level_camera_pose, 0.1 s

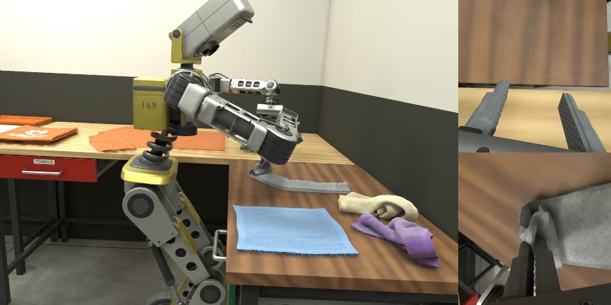R 139 336 1300, -27 86 43, 46 51 -73, 5. L 178 265 1564, -8 88 -46, -98 0 19, 55. Base. Camera 1184, 1 22 97, 100 -5 0
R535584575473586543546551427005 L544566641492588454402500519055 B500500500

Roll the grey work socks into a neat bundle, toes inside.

R536586574466577554541564435000
